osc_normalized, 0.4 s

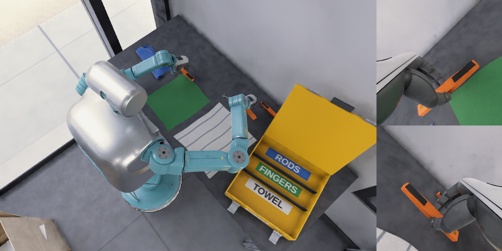R 620 -272 75, 0 -4 -100, 99 -13 0, 17, tips 16 30 124, 20 62 125, 4 61 126. L 558 153 66, 3 0 -100, -100 7 -3, 17, tips 16 -28 124, 21 -60 125, 4 -60 125. Base. Camera -9 -535 1339, 24 30 -92, 71 -70 -4

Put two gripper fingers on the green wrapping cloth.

[-0.148, 0.131, 0.009, 0.000, 0.000, 0.000, 0.96, 0.000, 0.000, 0.000, 0.000, 0.000, 0.000, 0.000, 0.000, 0.000, -0.347, -0.238, -0.019, 0.006, -0.008, -0.033, 0.96, 0.000, 0.000, 0.000, 0.000, 0.000, 0.000, 0.000, 0.000, 0.000, 0.000, 0.000, 0.000]
